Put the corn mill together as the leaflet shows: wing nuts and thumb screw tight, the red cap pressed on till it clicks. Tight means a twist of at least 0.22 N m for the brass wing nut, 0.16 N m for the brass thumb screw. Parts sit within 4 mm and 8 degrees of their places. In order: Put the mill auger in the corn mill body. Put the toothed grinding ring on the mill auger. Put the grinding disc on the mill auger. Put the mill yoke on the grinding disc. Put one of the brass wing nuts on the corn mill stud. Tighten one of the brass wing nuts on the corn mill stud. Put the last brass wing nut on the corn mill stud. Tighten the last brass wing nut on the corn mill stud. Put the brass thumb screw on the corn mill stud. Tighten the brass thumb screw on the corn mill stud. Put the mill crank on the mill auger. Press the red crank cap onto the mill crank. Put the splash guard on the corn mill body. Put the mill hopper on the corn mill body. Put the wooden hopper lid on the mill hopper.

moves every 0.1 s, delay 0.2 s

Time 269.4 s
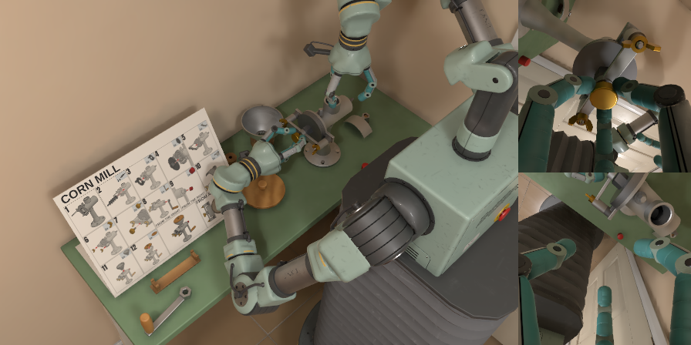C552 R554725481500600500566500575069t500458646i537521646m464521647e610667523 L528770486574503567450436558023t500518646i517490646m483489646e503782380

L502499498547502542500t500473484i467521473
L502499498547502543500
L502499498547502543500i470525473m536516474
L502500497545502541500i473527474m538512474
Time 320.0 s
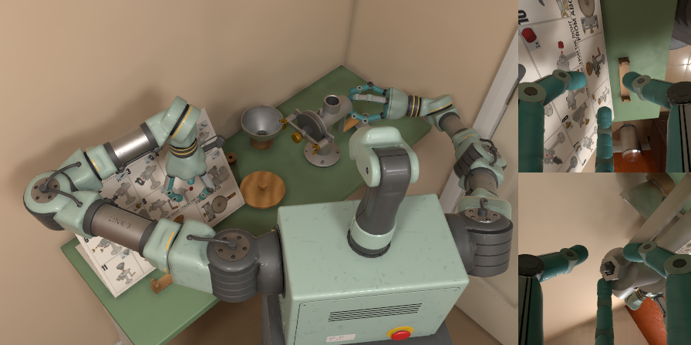C552 R570770522402502518482513402042t500472646i526514647m475514647e633748443 L464757434500600500590500456045t500530646i526485647m474485647e408710392

hold
R508497494t500502501i496500500m502499500
R519497490t500505499i492497497m508495497
R532499481t500512495i483491492m518490492
R537502474501500499500t500501500i501500500m500501500
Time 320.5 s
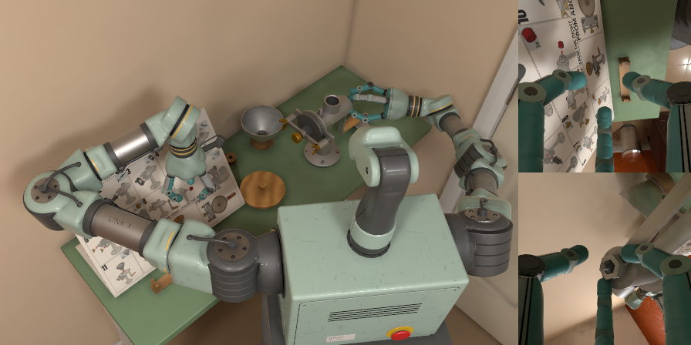C552 R572770521402502518483512402036t500474646i522513646m478513646e635748442 L463757434500600500590500456045t500530646i526485647m474485647e408710392

R532505472506501496500t500496502m494504503
R522507474513503491500i508504504m491505504
R513509477519504487500
R508510479521504485500
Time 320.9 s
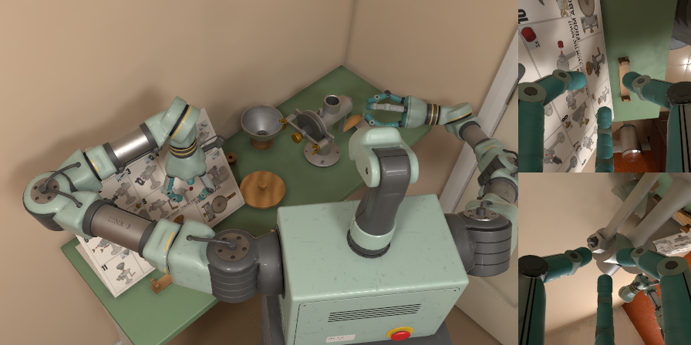C552 R583772513402505520482519404034t500475646i521513646m479513646e649750433 L464757434500600500590500456045t500530646i526485647m474485647e408710392

R506511479521503485500
R505512479521502484500
R506513479520501484500
R506512479520500483500
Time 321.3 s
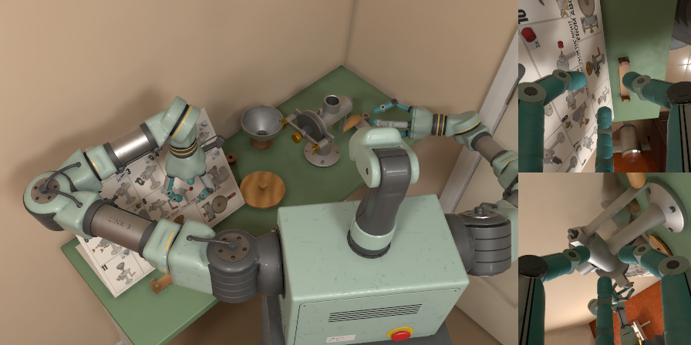C552 R586777506405518527484546413036t500474647i522513647m478513647e660751423 L463757434500600500590500456045t500530646i526485647m474485647e408710392

R506512479520500483500
R505512479520499483500
R505513479519499482500
R505513479519498482500
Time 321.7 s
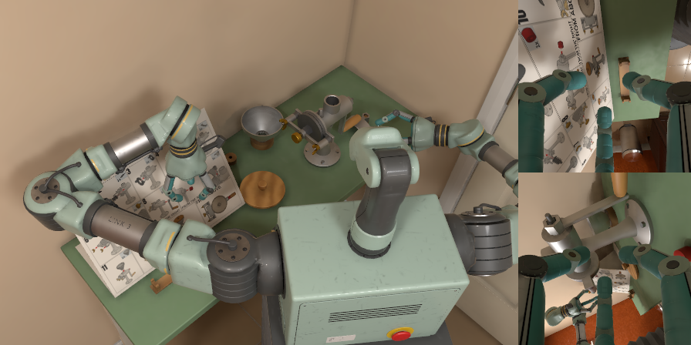C552 R588782499411530533496569427036t500474647i522513647m478513647e667749415 L464757434500600500590500456045t500530646i526485647m474485647e408710392

R505512479518497481500
R504513479518496481500
R505512479517496481500
R504513479517496481500
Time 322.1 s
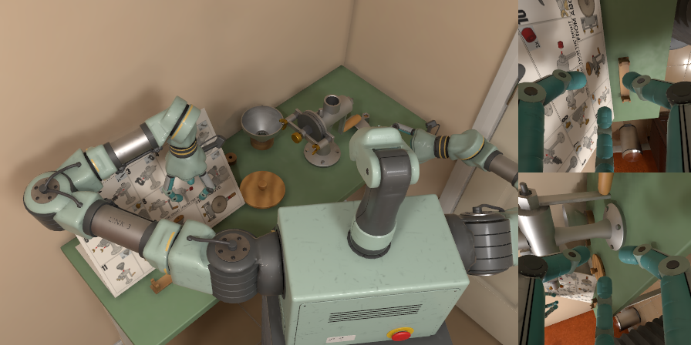C552 R590787492418542539516582445036t500474647i522513647m478513647e673745410 L464757434500600500590500456045t500530646i526485647m474485647e408710392

R503513481516495480500
R500513484515494481500
R496513491511495486500
R491513497507497492500
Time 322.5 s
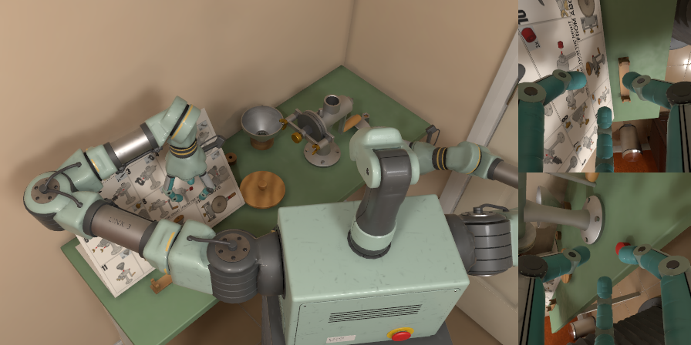C552 R591793485427553544539585464036t500474647i522513647m478513647e677739408 L464757434500600500590500456045t500530646i526485647m474485647e408710392

R491509500
hold
hold
R500499499
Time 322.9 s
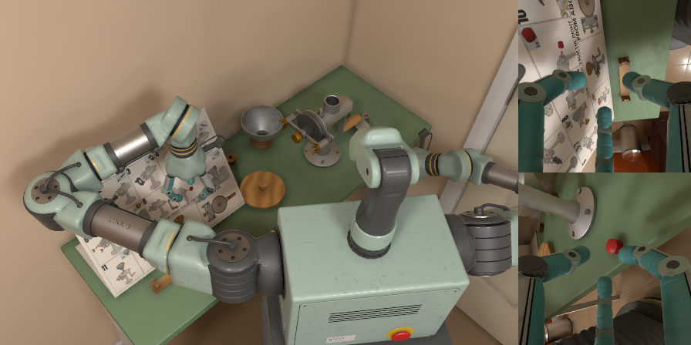C552 R589797485430555545546584470036t500474647i522513647m478513647e675740410 L464757434500600500590500456045t500530646i526485647m474485647e408710392

R500499499
R499500500
R494505504
R488510508501500499500
R484513511
R483513511
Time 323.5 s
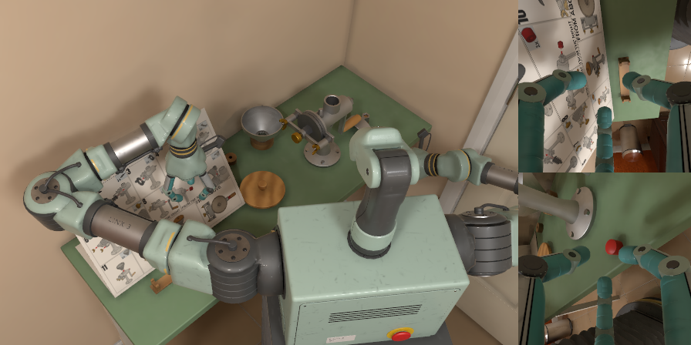C552 R588798486430555545546584470036t500474647i522513647m478513647e674742411 L464757434500600500590500456045t500530646i526485647m474485647e408710392

R485511510
R486509508
R491505505
hold
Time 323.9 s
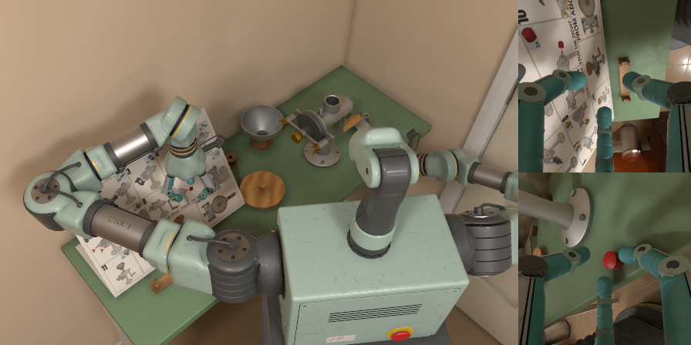C552 R582803490430555545547583470036t500474647i522513647m478513647e669746415 L464757434500600500590500456045t500530646i526485647m474485647e408710392

hold
hold
hold
hold
R499500500i501501500
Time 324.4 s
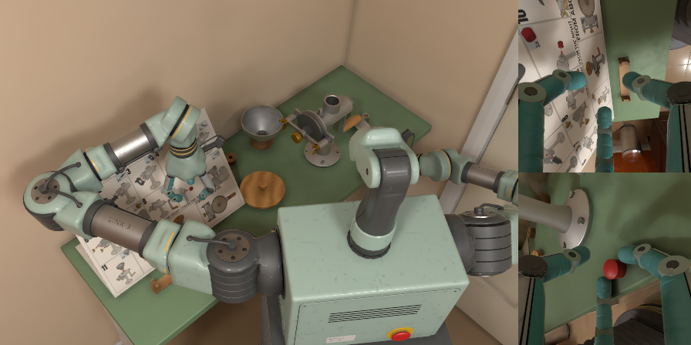C552 R580804491430555545546583470036t500474647i522512646m477512647e668747416 L464757434500600500590500456045t500530646i526485647m474485647e408710392

Rm500502500
R499500500
hold
Ri501502501
hold
Rt500504500i498500501m504500501
Rt500505500i496499500m509496500
Rt500505500i496498500m505499500
Rt500505500i495498500m505498500
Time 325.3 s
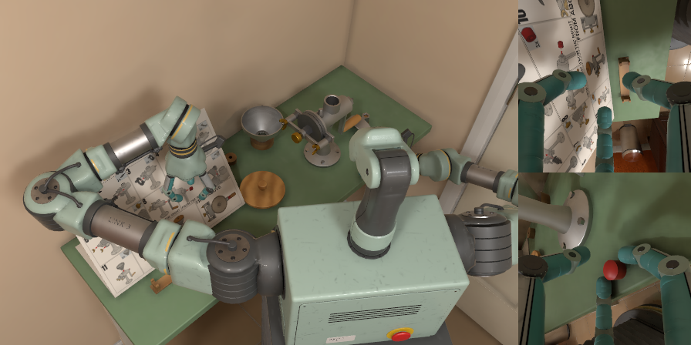C552 R580804491430555546547583470032t500476647i521512647m479511647e667747416 L464757434500600500590500456045t500530646i526485647m474485647e408710392

Rt500505500i496498500m503498500
Rt500503499i495498498m505497498
Rt500509495i486493492m515492491
Rt500515491i478488486m523488485
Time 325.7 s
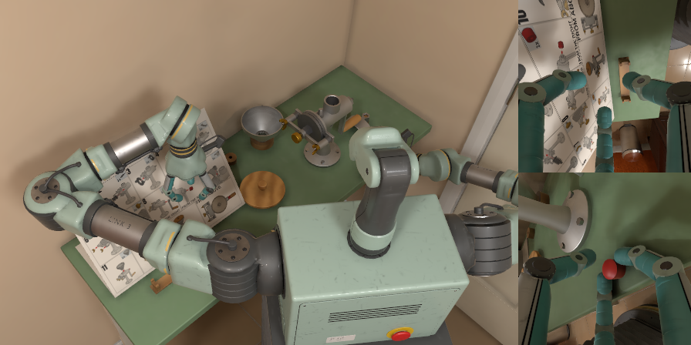C552 R580805491430555545547583470022t500482647i518509647m483509647e667748416 L464757434500600500590500456045t500530646i526485647m474485647e408710392

Ri478489487
Rt500513492i473489482m526489482
Ri472489482m527489482
Ri473489482
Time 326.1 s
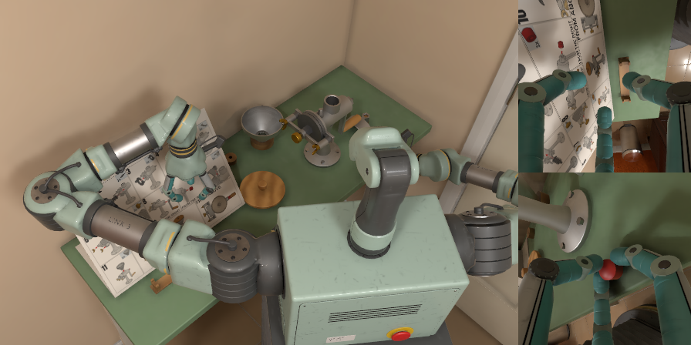C552 R580805491430555546547583470012t500490642i516505645m486504644e667748416 L464757434500600500590500456045t500530646i526485647m474485647e408710392

Rt500512493m528490481
hold
Ri472489481
hold
R500497499
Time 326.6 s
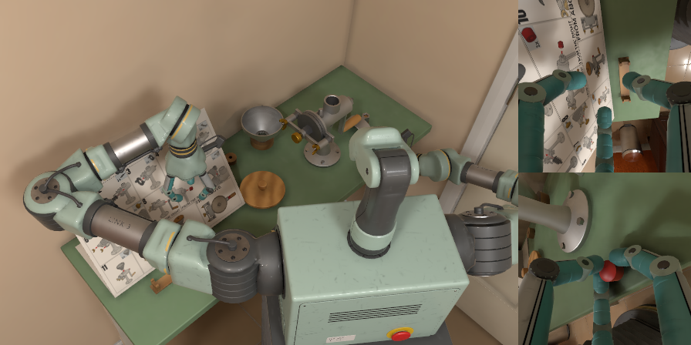C552 R580805492430555546547583470011t500491641i516505644m486503644e667748416 L464757434500600500590500456045t500530646i526485647m474485647e408710392

R500488500
R500477501e503488505
R500470504498501502500
R501471506495502504500
R501474510489504510500
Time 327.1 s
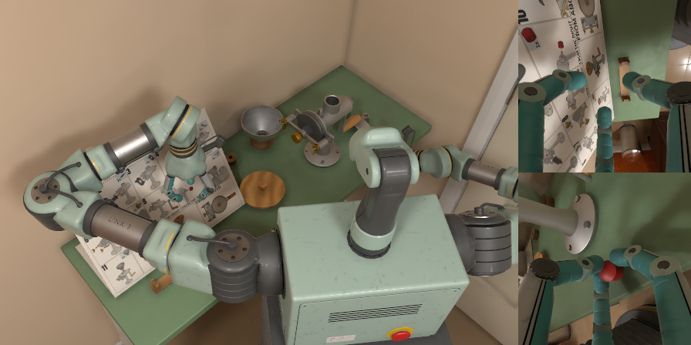C552 R580799492430555546546583470011t500491641i516505644m486503644e668744417 L464757434500600500590500456045t500530646i526485647m474485647e408710392

R502477513483506514500
R503479515479508518500
R504480517478508518500
R505481517477508518500t500511494m529491481
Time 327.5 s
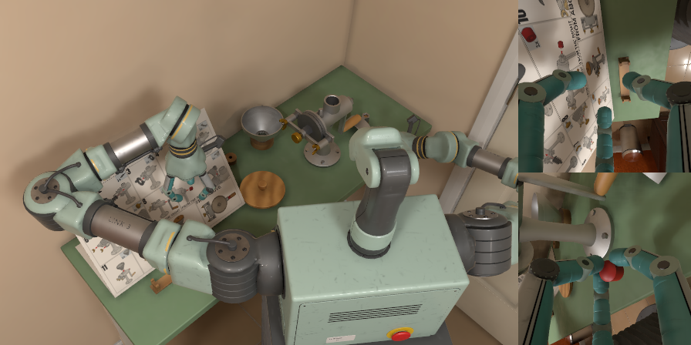C552 R581791497425552541531582452011t500491641i516505644m486503644e668742419 L464757434500600500590500456045t500530646i526485647m474485647e408710392

R504480518477507518500
R504480518476507517500
R503481519476506516500
R502482519475506516500
